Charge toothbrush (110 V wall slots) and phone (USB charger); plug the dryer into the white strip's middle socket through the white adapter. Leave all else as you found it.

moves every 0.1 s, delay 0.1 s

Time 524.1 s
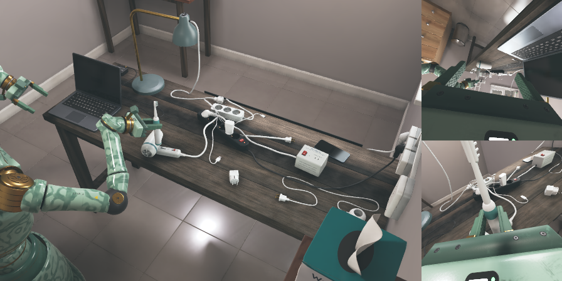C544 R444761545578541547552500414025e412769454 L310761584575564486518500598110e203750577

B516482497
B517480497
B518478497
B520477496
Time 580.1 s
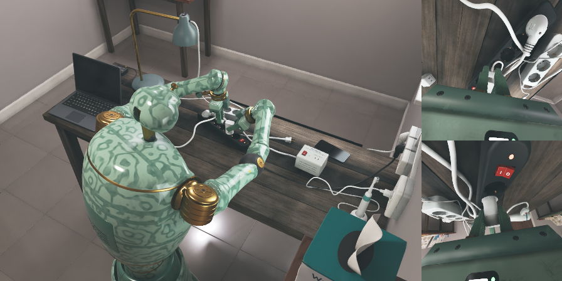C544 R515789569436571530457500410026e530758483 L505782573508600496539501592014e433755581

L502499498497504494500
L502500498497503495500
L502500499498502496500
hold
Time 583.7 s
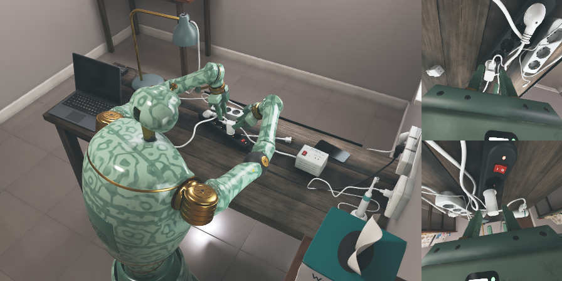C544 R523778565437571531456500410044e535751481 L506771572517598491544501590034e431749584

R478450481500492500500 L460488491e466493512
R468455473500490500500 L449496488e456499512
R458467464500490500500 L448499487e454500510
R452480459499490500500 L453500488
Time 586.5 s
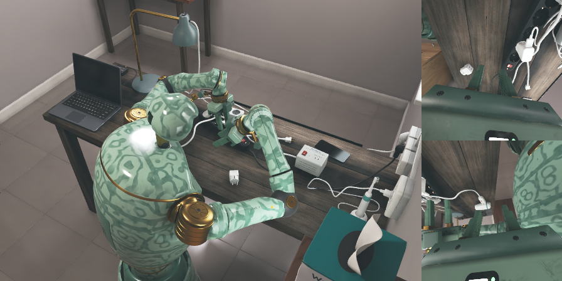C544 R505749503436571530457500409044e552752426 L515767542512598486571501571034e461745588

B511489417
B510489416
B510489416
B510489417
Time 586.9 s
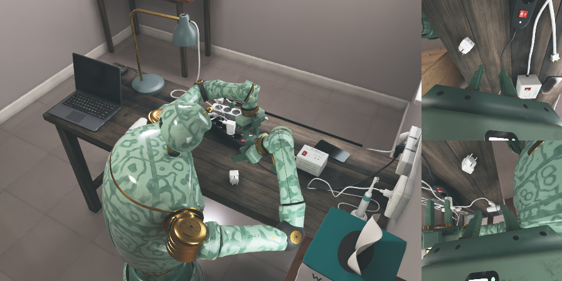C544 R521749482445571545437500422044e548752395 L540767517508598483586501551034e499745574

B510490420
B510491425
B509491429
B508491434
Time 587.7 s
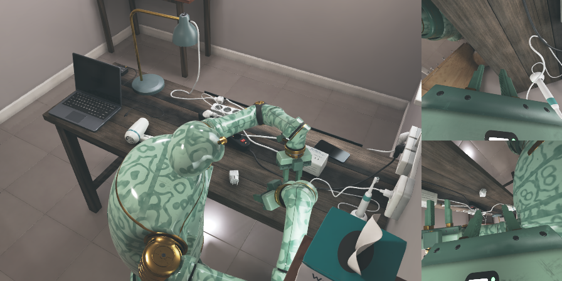C544 R536749440466571562412500453044e529752352 L567767465501598481599501515034e549745536

B503497476
B502498486
hold
hold
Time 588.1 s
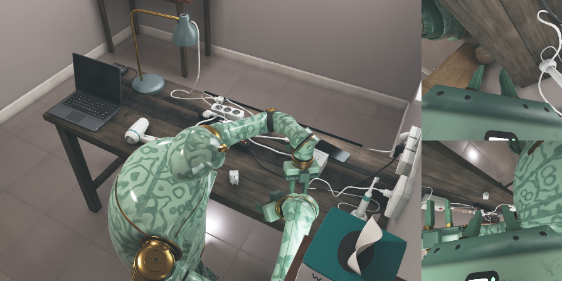C544 R536749433470571564409500458044e525752347 L569767456500598481600501509034e554745530

hold
hold
L505496508500498500500
L512492517500496500521
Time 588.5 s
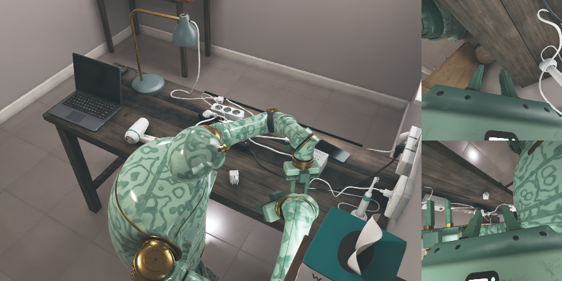C544 R536749433470571564409500458044e525752347 L569767457500598481600501509034e553745531

L521489530499494500500
L529490539499492499540
L535494547499490499540
L537498550500489499515e484502518
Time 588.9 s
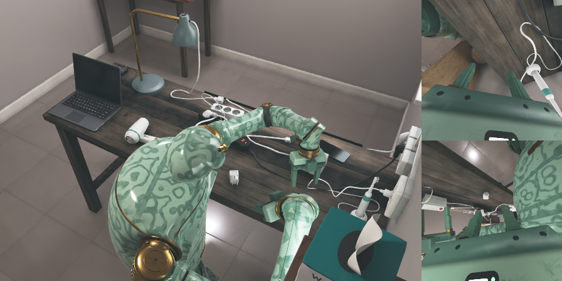C544 R536749434470571564409500458044e525752347 L579763470503598480598501519095e547743540

L538499552500489499500e487503514
L539499552500489499500e490502510
L539499552499489499500e494501506
L538499552499489499500e498501502
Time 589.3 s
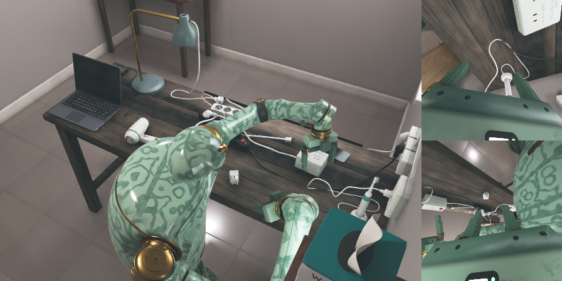C544 R536749434470571564409500458044e525752347 L596763491506598479594501534100e543743544

L539500553500488499500
L539500552500488498500
L539500552500489498500
L538503551500489498500
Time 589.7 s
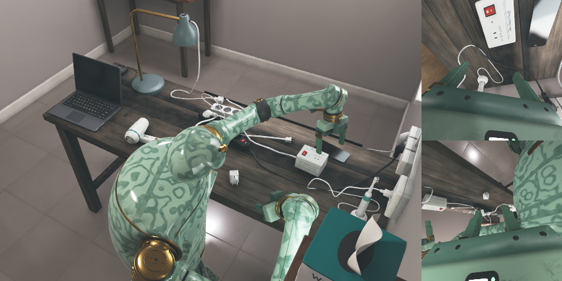C544 R536749434470571564409500458044e525752347 L613763513510597479587502549100e546743542

L535517546500488498500
L530532539500487498500
L523544530501488498500
L516548520501489498500
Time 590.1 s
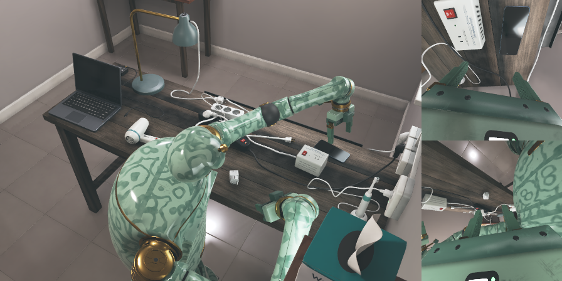C544 R536749434470571564409500458044e525752347 L626772531514597479578502563100e551745535

L511544513501491498500
L508534510501493498500
L506524507501496499500
L504515504500497499500
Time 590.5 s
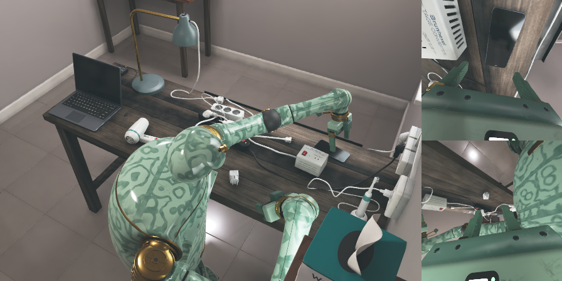C544 R536749434470571564409500458044e525752347 L631789537518597482570500571100e551750533

L502506501
L500502500
hold
hold
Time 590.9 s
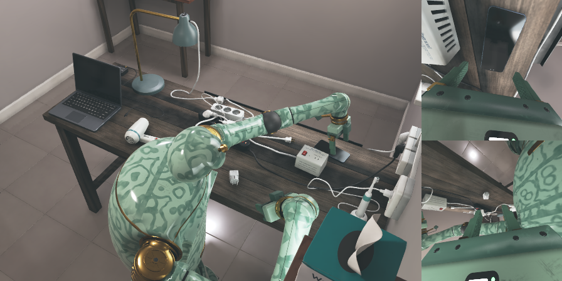C544 R536749434470571564409500458044e525752347 L632792537519597482569500572100e551750533

hold
hold
hold
L500499499
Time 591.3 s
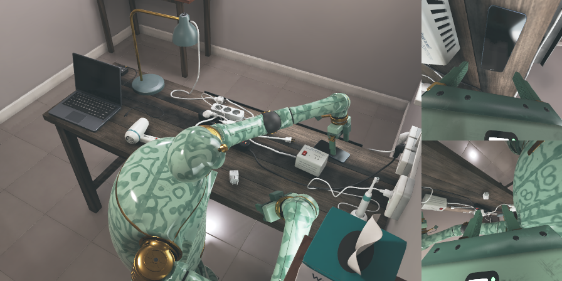C544 R536749434470571564409500458044e525752347 L632792537519597482569500572100e551750533

hold
hold
hold
L495506506500499500496
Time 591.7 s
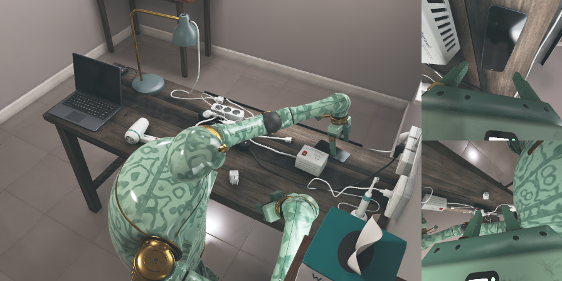C544 R536749434470571564409500458044e525752347 L632792537519597482569500572100e551750533

L490513511
L488518514500499500494
L489519512500499500500
L493516507
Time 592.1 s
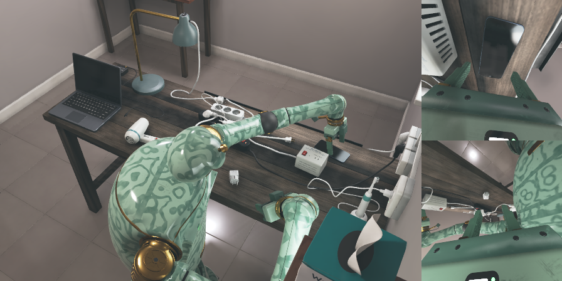C544 R536749434470571564409500458044e525752347 L628798542519597483568500573090e547754537

L497512503
L499507501
hold
L499499500500500500497
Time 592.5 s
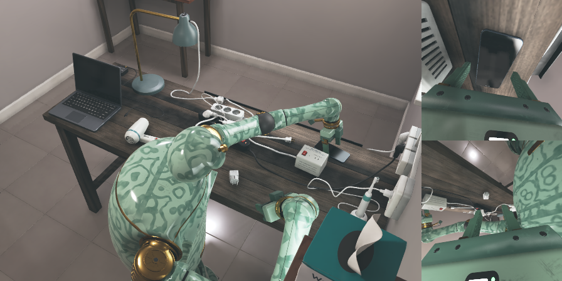C544 R536749434470571564409500458044e525752347 L627803543519597482568500574090e546756538

hold
L500499500
hold
hold
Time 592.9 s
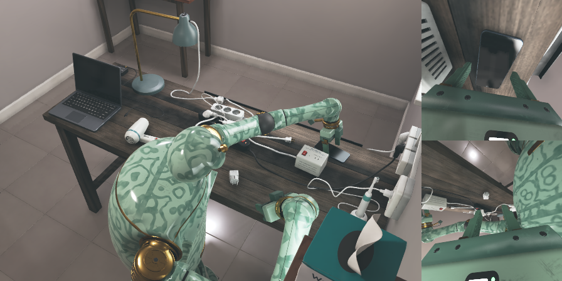C544 R536749434470571564409500458044e525752347 L627803543519597482568500574087e546756537

hold
L499501500
L499503499500499500500
L499504499
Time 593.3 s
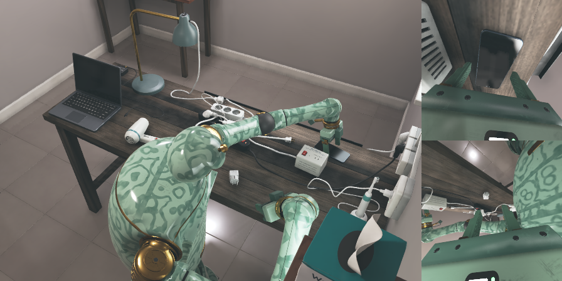C544 R536749434470571564409500458044e525752347 L627803543519597482568500574087e546756538

L499504500
L499505500
L500505500
L500499500
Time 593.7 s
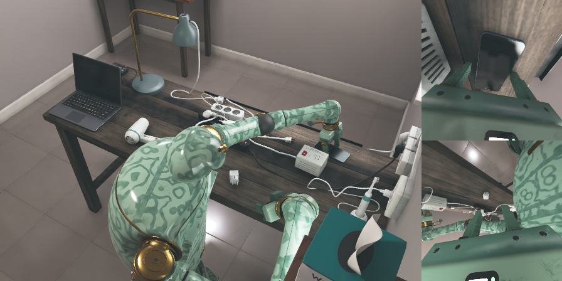C544 R536749434470571564409500458044e525752347 L627805543519597483567500574087e546757538

hold
hold
hold
hold
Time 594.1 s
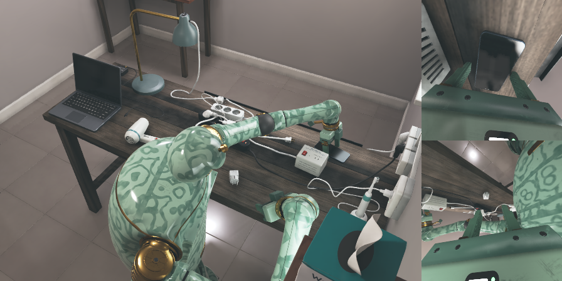C544 R536749434470571564409500458044e525752347 L627805543519597483567500574087e546757537

hold
L500499499
L500499499500500500494
hold
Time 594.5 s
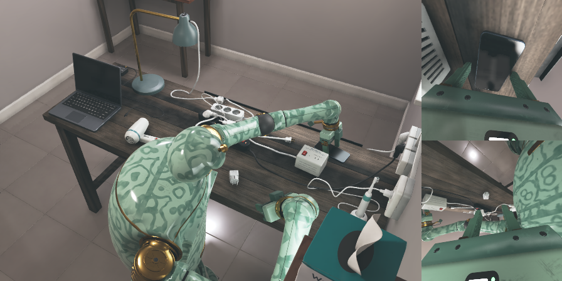C544 R536749434470571564409500458044e525752347 L627805543519597483567500574087e546757537

L499499500500500500494
hold
L499499500500500499494
hold
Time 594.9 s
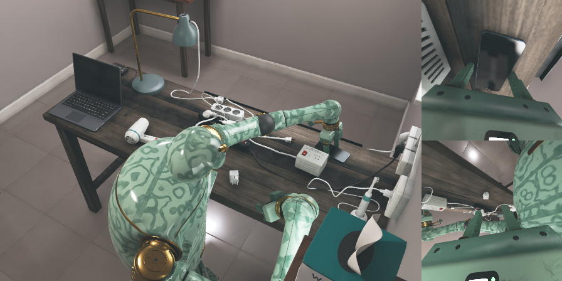C544 R536749434470571564409500458044e525752347 L627805543519597483567500574077e546757537

L500499500500500500494
hold
hold
hold
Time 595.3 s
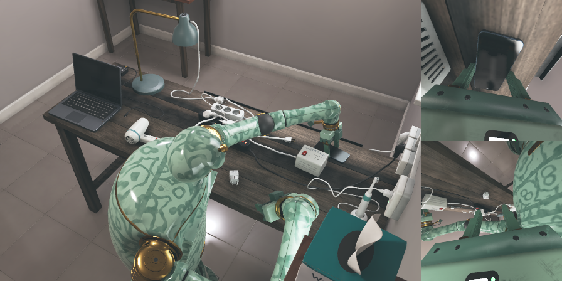C544 R536749434470571564409500458044e525752347 L627805543519597483567500574069e546757538

L499499500500500500494
L499498500
L499490500
L499481500
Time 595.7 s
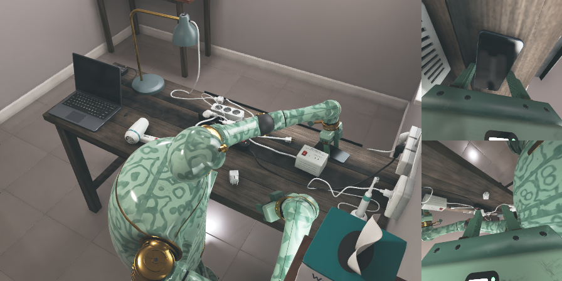C544 R536749434470571564409500458044e525752347 L627804543519597483567500574069e546756538

L499473500
L498468499
L497464496
L494464494
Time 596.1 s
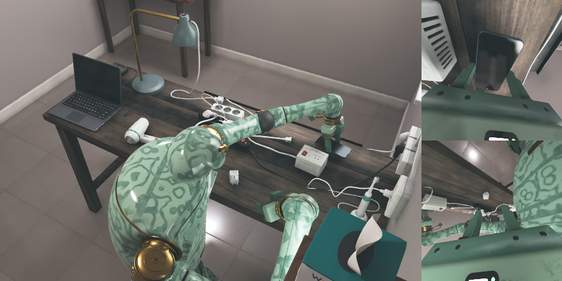C544 R536749434470571564409500458044e525752347 L627793542519597483567500574069e546752539

L493467493
L493471493
L495479494
L496486496
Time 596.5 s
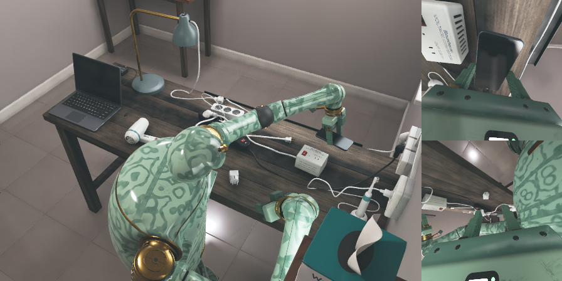C544 R536749434470571564409500458044e525752347 L624780540520597483567500574069e545749541

L498493498
L499497499500500500500
hold
hold
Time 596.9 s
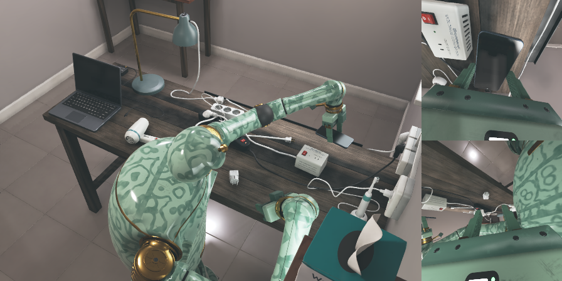C544 R536749434470571564409500458044e525752347 L624778539519597483567500574069e545748542

hold
hold
hold
L499499501
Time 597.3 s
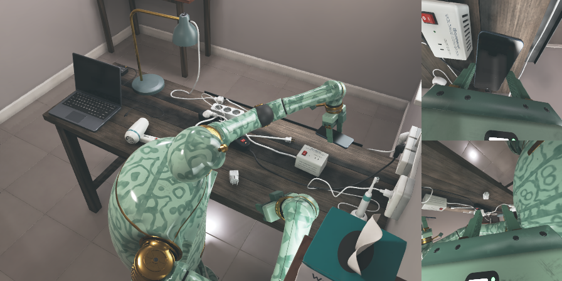C544 R536749434470571564409500458044e525752347 L624778539519597483567500574069e545748542

hold
hold
hold
L491496494
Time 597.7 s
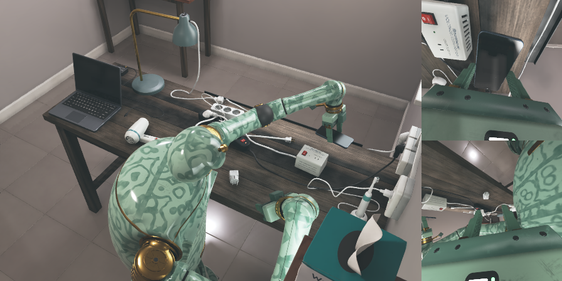C544 R536749434470571564409500458044e525752347 L624778539519597483567500574069e545748542

L482494488
L470492480500501500500
L461490473500502500500
L453491466
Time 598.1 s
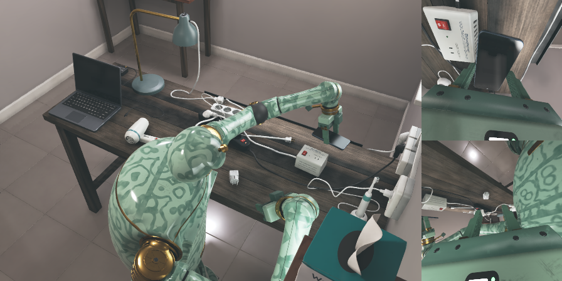C544 R536749434470571564409500458044e525752347 L615776533520597483567499574069e535748551

L449493462499502501500
L448497460
L449499459499502501500
L450502458499502501500
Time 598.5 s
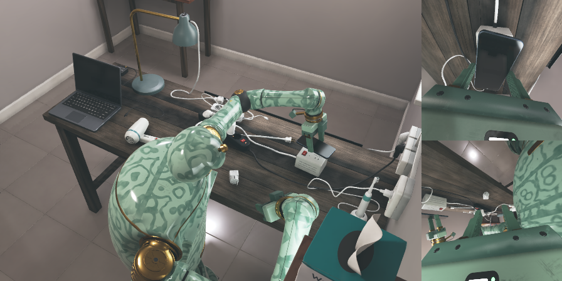C544 R536749434470571564409500458044e525752347 L595774518520597483568499573069e520739561

L450503458499502501500
L451504458499502501500
L453506459499502501500
L461517460499502501500
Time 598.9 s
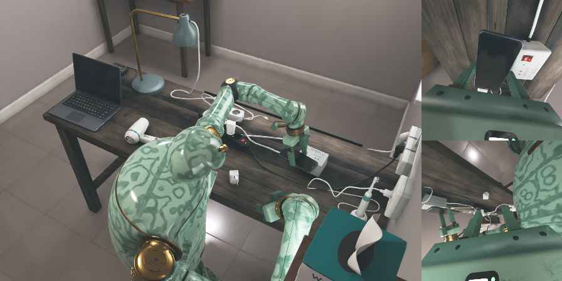C544 R536749434470571564409500458044e525752347 L575776501519597482570499571069e514731563

L470528462
L480532468500502500500
L487531475
L492526484
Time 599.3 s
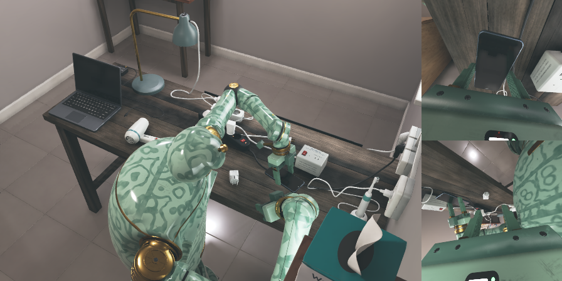C544 R536749434470571564409500458044e525752347 L563788487518597482572499570069e521742561

L495522491499500500500
L497521496
L499520499
L499516500
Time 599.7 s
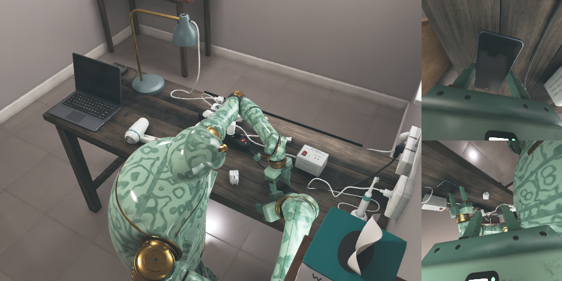C544 R536749434470571564409500458044e525752347 L562797483518597481572500570069e521746560

L499512500
L499506500
hold
hold
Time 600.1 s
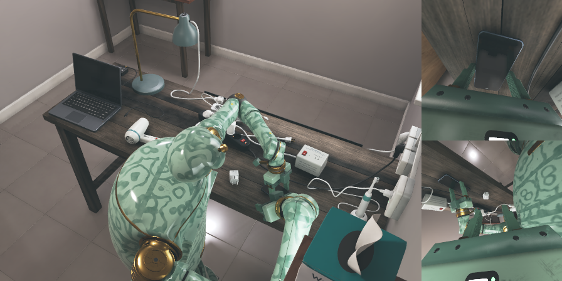C544 R536749434470571564409500458044e525752347 L562803483518597481572500569069e521748559

hold
L500501500
L500503500500501501500
L500505500
